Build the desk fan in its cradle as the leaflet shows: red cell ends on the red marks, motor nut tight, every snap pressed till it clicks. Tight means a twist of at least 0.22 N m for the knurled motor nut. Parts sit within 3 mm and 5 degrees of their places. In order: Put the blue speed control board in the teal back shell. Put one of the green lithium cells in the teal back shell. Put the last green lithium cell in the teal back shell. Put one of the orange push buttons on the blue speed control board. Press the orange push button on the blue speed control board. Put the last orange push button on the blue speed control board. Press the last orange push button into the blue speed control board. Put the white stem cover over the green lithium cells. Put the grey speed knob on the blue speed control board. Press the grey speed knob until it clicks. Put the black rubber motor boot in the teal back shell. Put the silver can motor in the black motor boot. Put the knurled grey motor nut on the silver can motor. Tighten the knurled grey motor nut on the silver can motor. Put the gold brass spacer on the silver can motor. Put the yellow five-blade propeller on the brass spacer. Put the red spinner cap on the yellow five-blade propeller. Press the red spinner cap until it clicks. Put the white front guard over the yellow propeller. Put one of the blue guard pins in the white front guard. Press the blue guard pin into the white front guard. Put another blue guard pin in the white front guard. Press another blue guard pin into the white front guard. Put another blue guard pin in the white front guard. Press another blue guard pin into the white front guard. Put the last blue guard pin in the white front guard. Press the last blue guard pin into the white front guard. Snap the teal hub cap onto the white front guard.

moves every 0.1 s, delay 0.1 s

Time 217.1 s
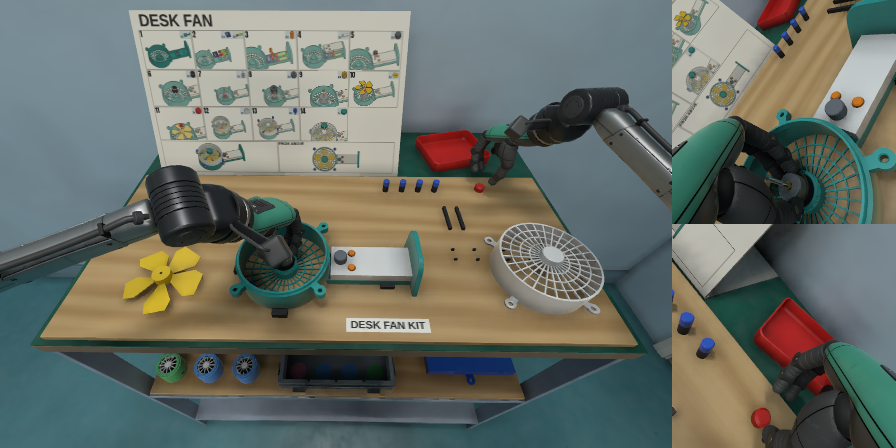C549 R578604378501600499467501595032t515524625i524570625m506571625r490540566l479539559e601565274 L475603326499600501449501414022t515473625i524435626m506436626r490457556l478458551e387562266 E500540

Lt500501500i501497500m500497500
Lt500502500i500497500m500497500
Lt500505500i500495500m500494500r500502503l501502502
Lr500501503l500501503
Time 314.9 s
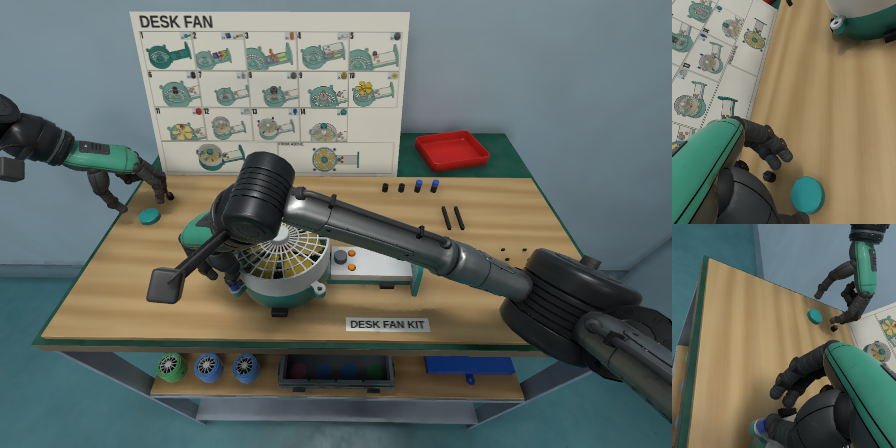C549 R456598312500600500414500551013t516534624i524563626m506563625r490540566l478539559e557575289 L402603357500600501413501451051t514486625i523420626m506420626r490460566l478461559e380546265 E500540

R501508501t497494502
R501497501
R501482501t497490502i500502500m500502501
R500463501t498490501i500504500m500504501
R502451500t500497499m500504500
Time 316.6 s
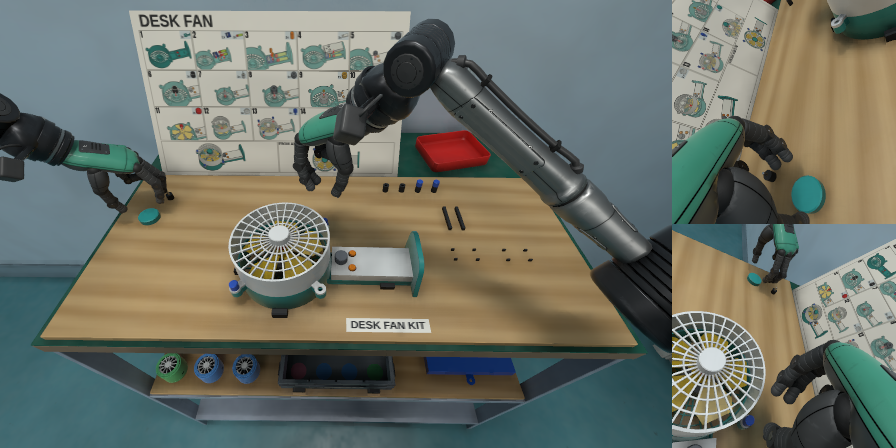C549 R498580343500600500414500551025t515526625i524567626m506567625r490540566l478539559e582566287 L402603356501600501413501451051t514486625i523420626m506420626r490460566l478461559e380546265 E500540

R545516533
R545516533
R545516534
R545516533
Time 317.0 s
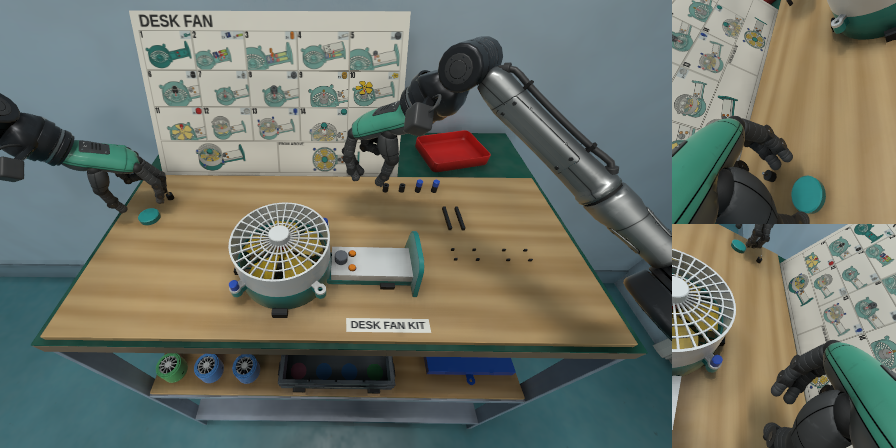C549 R517587356501600500414501551025t515526625i524567626m506567625r490540566l478539559e587566284 L402603356501600501413501451051t514486625i523420626m506420626r490460566l478461559e380546265 E500540

R544517533
R544517532
R541518531
R536517527
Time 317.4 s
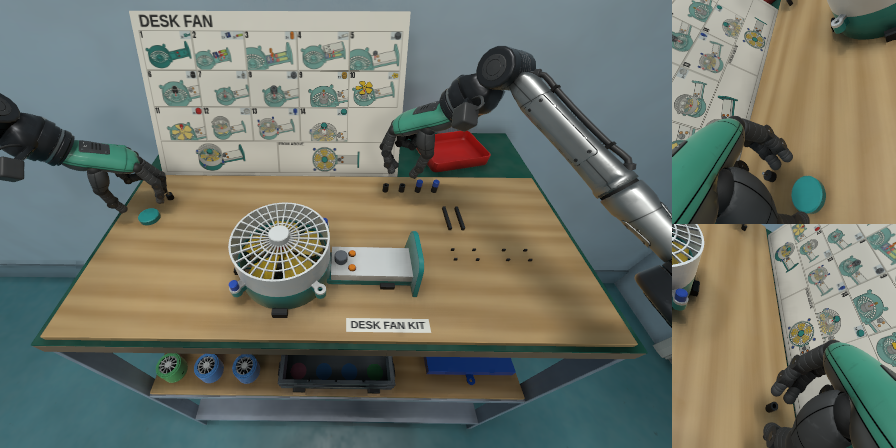C549 R535594369500600499414501551025t515526625i524567626m506567625r490540566l478539559e587564285 L402603356500600501413501451051t514486625i523420626m506420626r490460566l478461559e380546265 E500540

R525516519
R514513511
R506507505
R502502501
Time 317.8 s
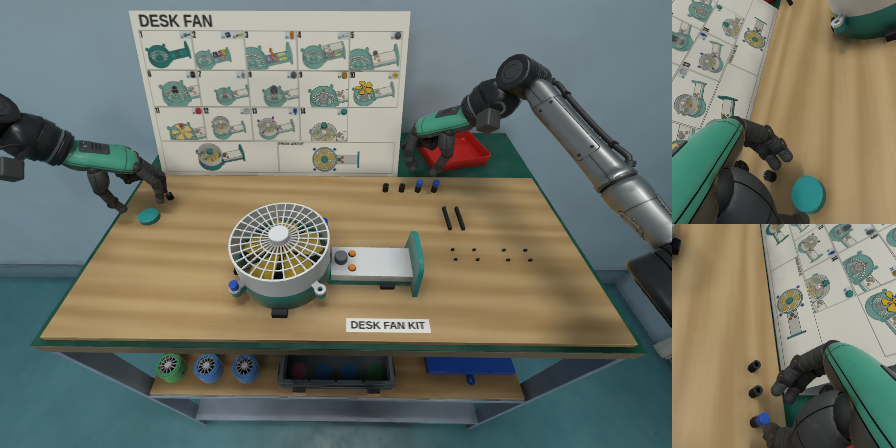C549 R544600376500600499414501552025t515526625i524567626m506567625r490540566l478539559e585563287 L402603356500600501413501451051t514486625i523420626m506420626r490460566l478461559e380546264 E500540

hold
hold
hold
R500506500
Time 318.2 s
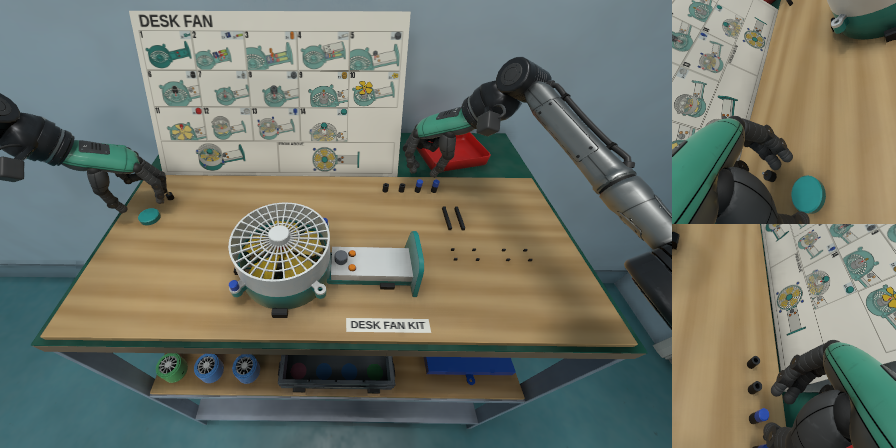C549 R544600376501600500414501552025t515526625i524567626m506567625r490540566l478539559e585563287 L402603356500600501413501451051t514486625i523420626m506420626r490460566l478461559e380546265 E500540

R500513500
R500518500
R500519500t500504500i500496500m500497500
R500515499t500506500i500493500m500495500
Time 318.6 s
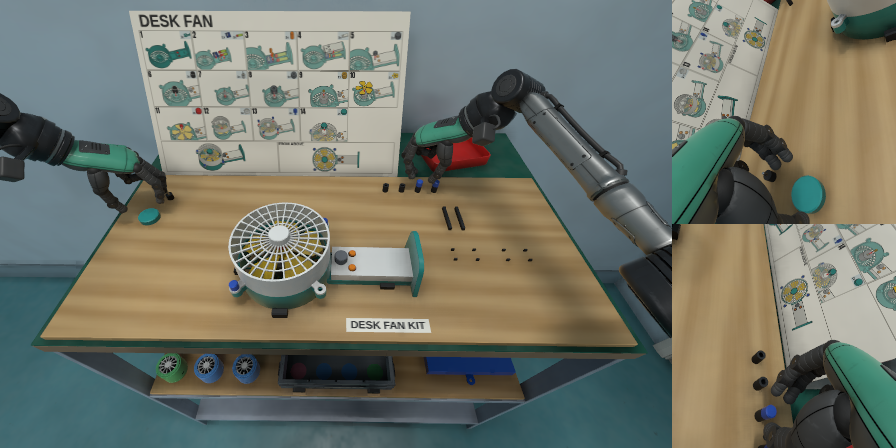C549 R544606377501600500414501552024t515527625i524566626m506566625r490540566l478539559e584565286 L402603356500600501413501451051t514486625i523420626m506420626r490460566l478461559e380546265 E500540

R500508500t500506500
R499503500t500506499i500493499m500495500
Rt500505499i500493499m500495500
R500500499t500505500i500494500m500495500
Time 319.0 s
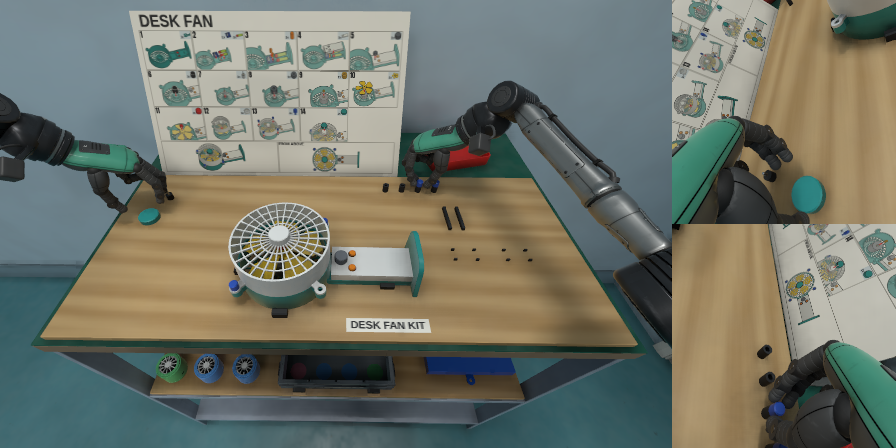C549 R544609377501600500414501552009t515534624i524557625m506560625r490540566l478539559e584566286 L402603356501600501413501451051t514486625i523420626m506420626r490460566l478461559e380546265 E500540

Rt500499500i499500500m500495500
Ri499501500m500495500
Rt501504499i499496499m500499499
Rt501509498i499493499m500497498r500500498l501500498
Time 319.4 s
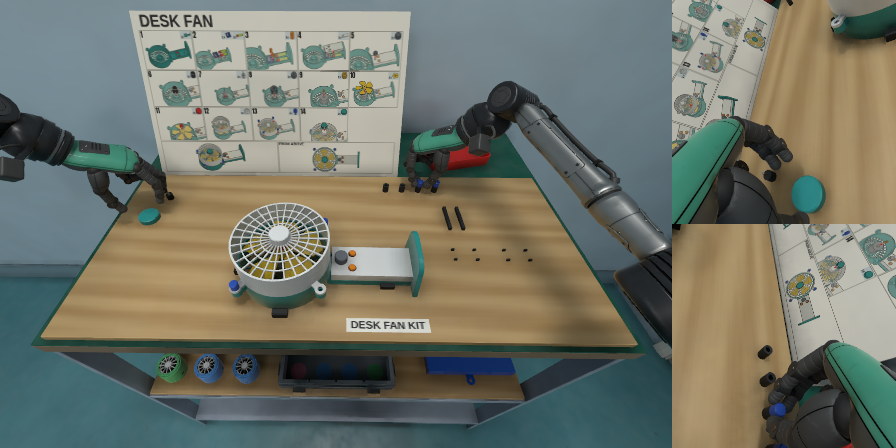C549 R544609377501600500414501552008t515534624i524557626m506557626r490540566l478539559e584566286 L402603356501600501413501451051t514486625i523420626m506420626r490460566l478461559e380546265 E500540

R500495500t501508498i500494498m500498498r500500497
R500486500i499495498r500500497l501500497
R495477492500495500500t501506498r500500497
R485472479500486500500r500500497l500500498e509493499
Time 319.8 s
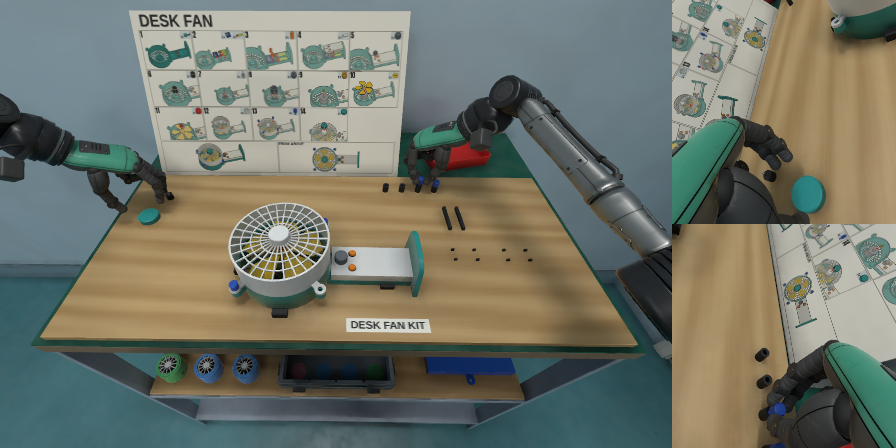C549 R544604376501600500413501550006t515535624i524555626m507557625r490540563l479539556e584565286 L402603356500600501413501451051t514486625i523420626m506420626r490460566l478461559e380546264 E500540

R475471466500477500500l500500498
R470474458500473500500t501508498m499497499r500501498l500501498
R467479454499470500500r500501498l500501498
R466482453499469500500t502509497i499495498r500501498l500501498
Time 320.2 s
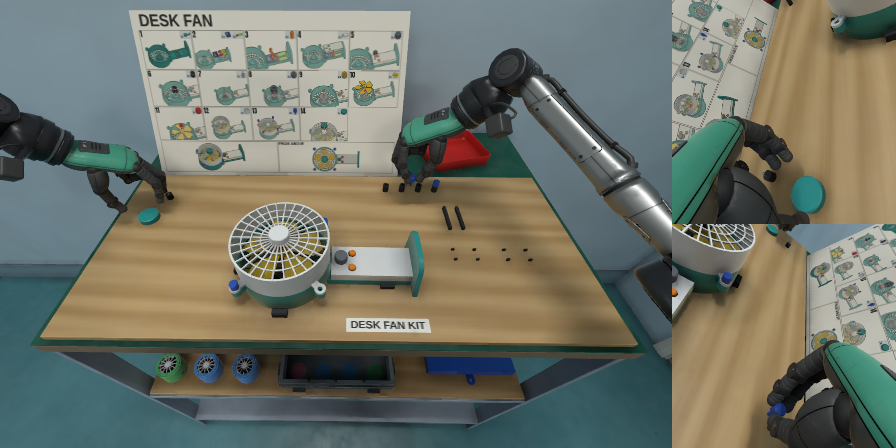C549 R532594360501600501401501517006t514535624i524555626m506557625r490540560l479540554e587564285 L402603356501600501413501451051t514486625i523420626m506420626r490460566l478461559e380546265 E500540

R465483454499469500500t502509498m500496498r500501498l500501498
R465484453499469500500t502508498r500501498
R465484453499469500500l500501499
R464485452499468500500
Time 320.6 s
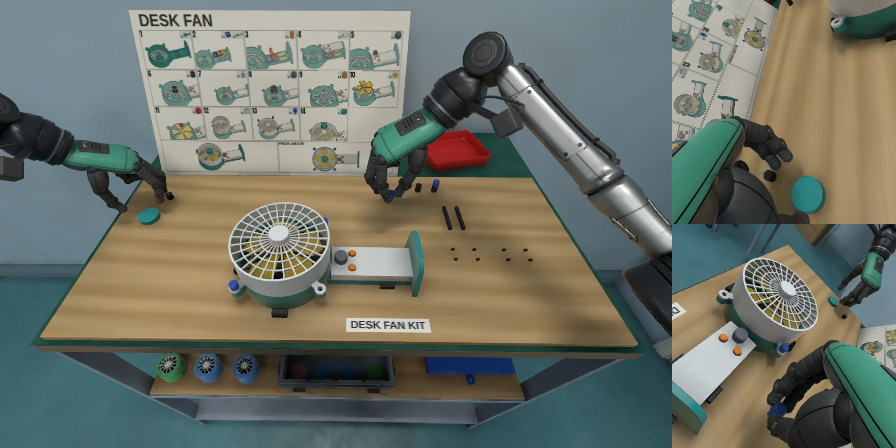C549 R518587342501600501403502475005t515536624i524555626m506557625r490541557l478541552e584565286 L402603356501600501413501451051t514486625i523420626m506420626r490460566l478461559e380545265 E500540

R464487452499468500500m500497499r499501499
R464489452499468500500e483494510
R464492452499468500500e484489512
R464496452499468500500e483486513
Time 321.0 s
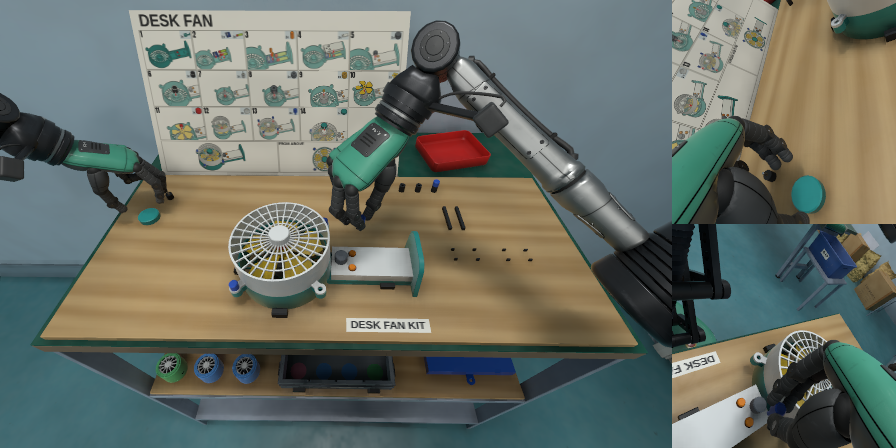C549 R504583323501600501424502436005t515536624i524555626m506557625r490542557l478542552e577563290 L402603356500600501413501451051t514486625i523420626m506420626r490460566l478461559e380546265 E500540

R468508457499472500500e482495509
R475522467499478501500e483505503
R484530479499486501500
R493527490
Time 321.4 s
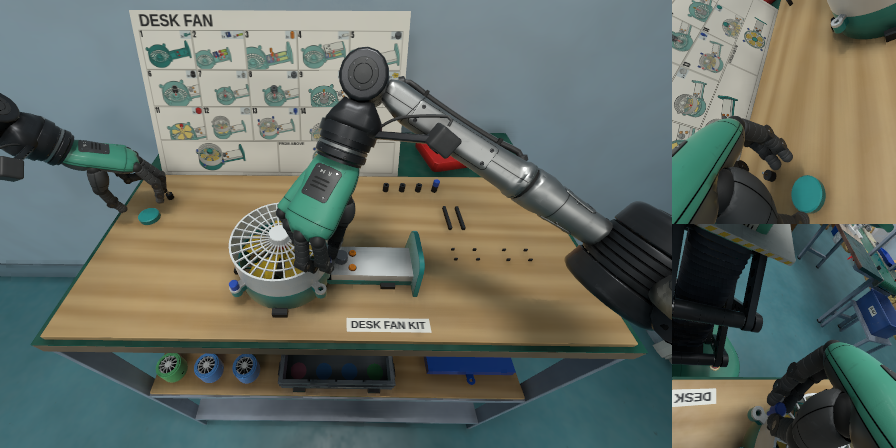C549 R494590309501600501448501415005t515536624i524555626m506557625r490542557l478542551e571564292 L402603356501600501413501451051t514486625i523420626m506420626r490460566l478461559e380546265 E500540

R499518497
hold
R500502501500500500500
hold
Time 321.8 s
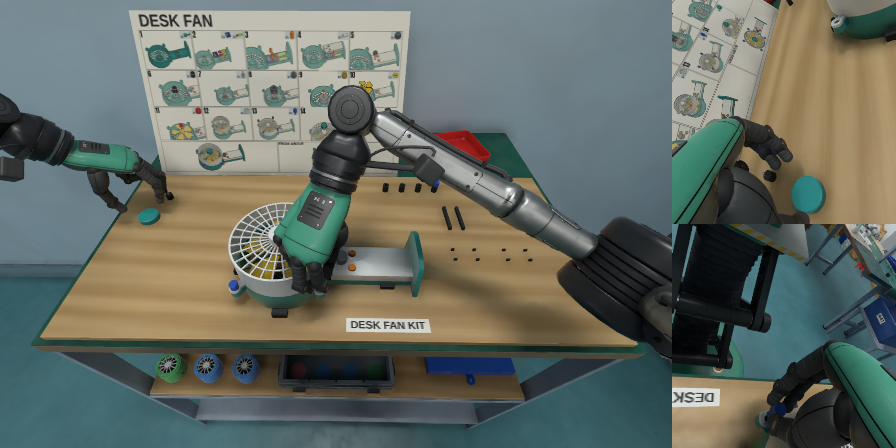C549 R493595308501600500449501414005t515536624i524555626m506557625r490542557l478542552e571566291 L402603356500600501413501451051t514486625i523420626m506420626r490460566l478461559e380546265 E500540

R500499500
Ri498494498m500497499r500501499l500500499
hold
hold
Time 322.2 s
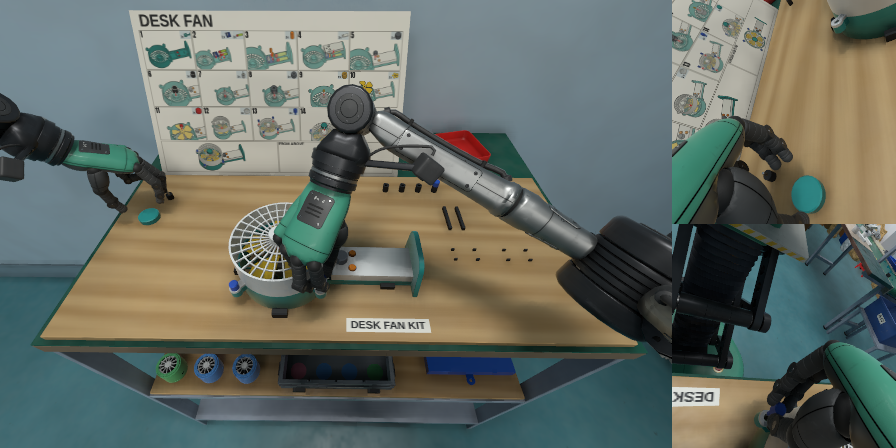C549 R493595308501600500449501414006t515536624i524555626m506557625r490543556l478542551e571566291 L402603356501600501413501451051t514486625i523420626m506420626r490460566l478461559e380546265 E500540

R500499500
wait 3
R499502501500500499500
R497505502499500498500
R497507501
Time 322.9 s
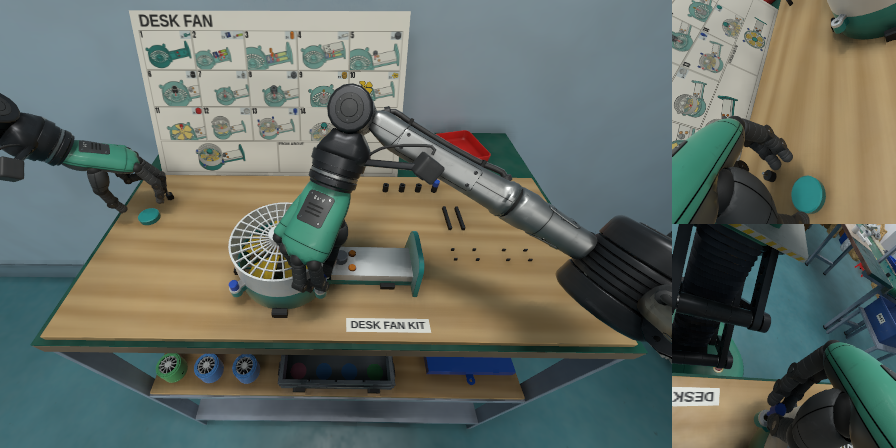C549 R493595309502600500449501414006t515536624i524555626m506557625r490543556l478542551e570566291 L402603356500600501413501451051t514486625i523420626m506420626r490460566l478461559e380546265 E500540

R499508500
R500508499
R500507500
R500505500
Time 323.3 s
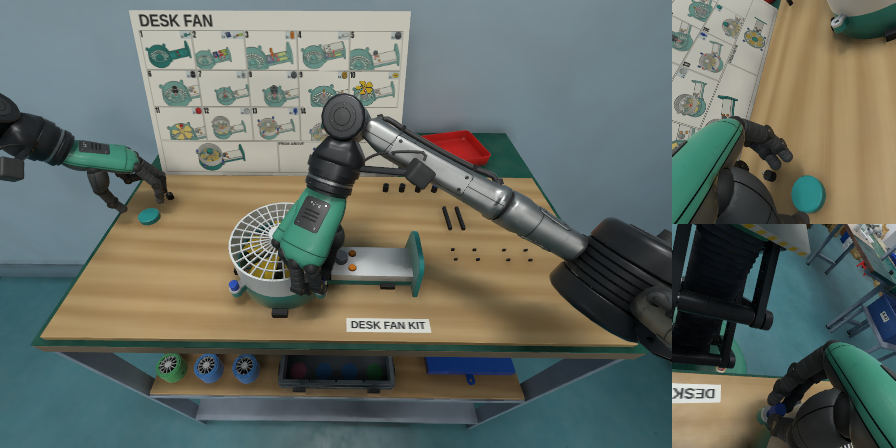C549 R492598309503600499449501414005t515536624i524555626m506557625r490543556l478542551e569567291 L402603356501600501413501451051t514486625i523420626m506420626r490460566l478461559e380546265 E500540

R500504500
hold
hold
hold
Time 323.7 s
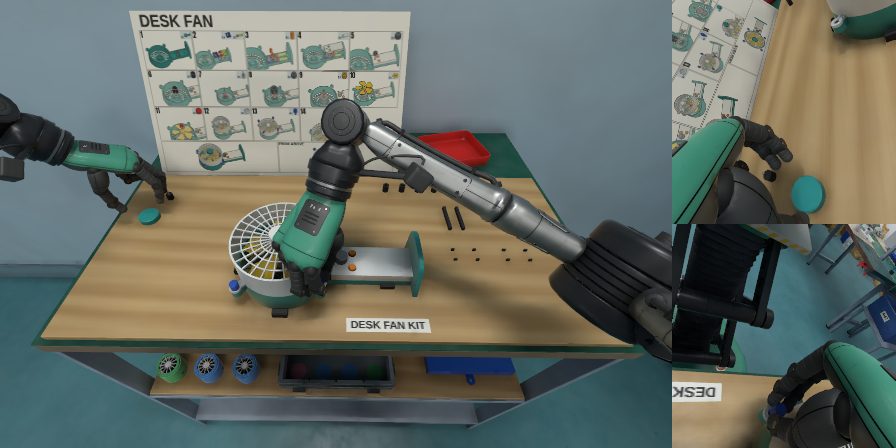C549 R492599309502600499449501414005t515536624i524555626m506557625r490543556l478542551e569567291 L402603356501600501413501451051t514486625i523420626m506420626r490460566l478461559e380546265 E500540

hold
hold
R501499500t501507498i499495498m500499499
Rt500502500i500498500m500499500
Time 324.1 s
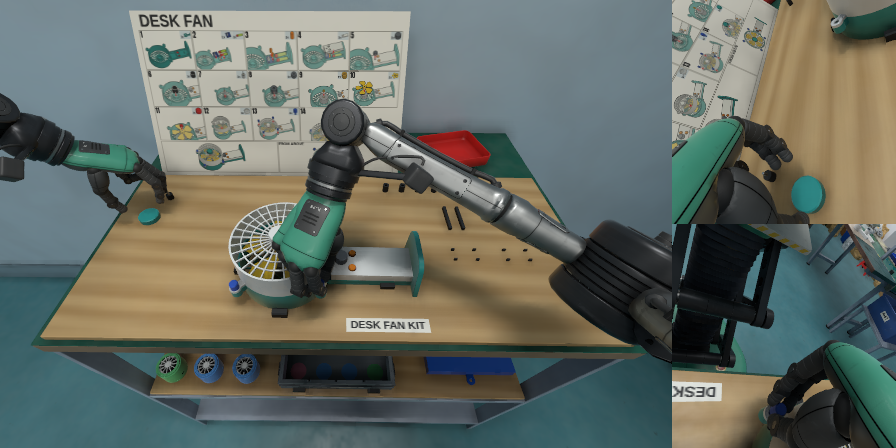C549 R492599309502600499449501414005t515536624i524555626m506557625r490543556l478542551e569567291 L402603356501600501413501451051t514486625i523420626m506420626r490460566l478461559e380546265 E500540

Rt500499500i500501500m500501500
Rt500499500i500501500m500501500
Rt500498500i499502500m500502500
Rt500498500i500502500m500503500
Rt500496500i500504500m500504500
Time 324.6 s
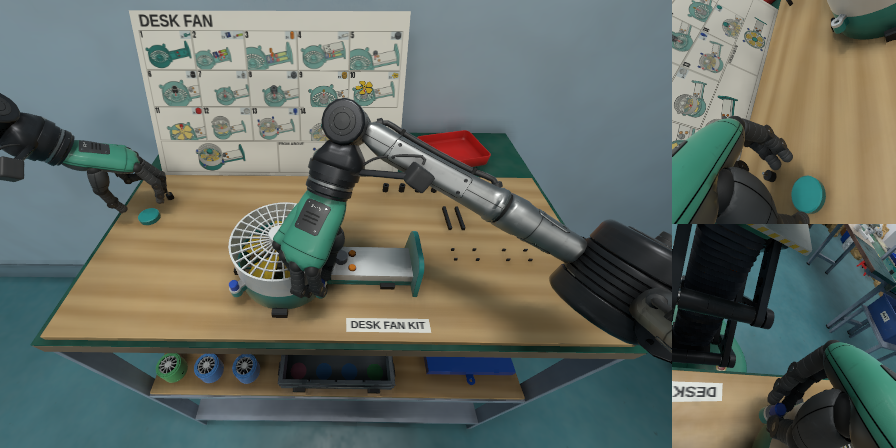C549 R493599309503600499449501414010t514533625i523557626m506559625r490543556l478542551e570567291 L402603356501600501413501451051t514486625i523420626m506420626r490460566l478461559e380546265 E500540

Rt500498500
Rt501499500i500504500r500499502l500499501
Rr500498506l501498505
R500499499r500499504l501499504
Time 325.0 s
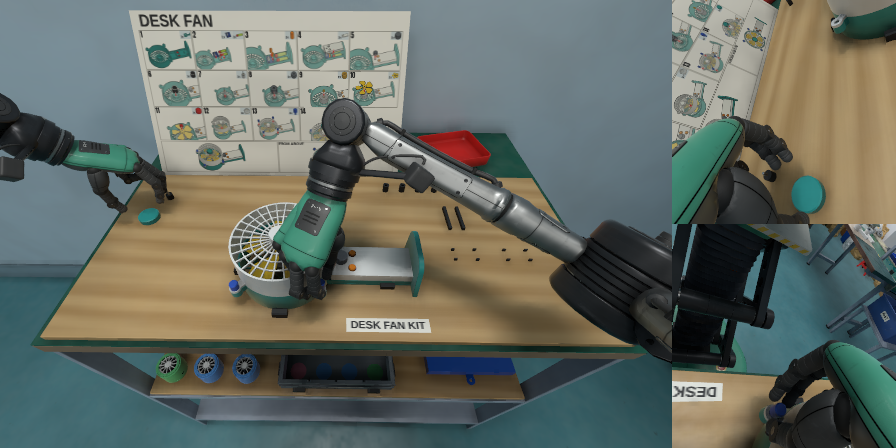C549 R493599309503600499449501414016t514531625i524561626m506562625r490542557l478541551e570567291 L402603356501600501413501451051t514486625i523420626m506420626r490460566l478461559e380546265 E500540

R500495499r501497504l501498504
R500490500r500498504l501499504
R500488500l500499504
R499488498r500500502
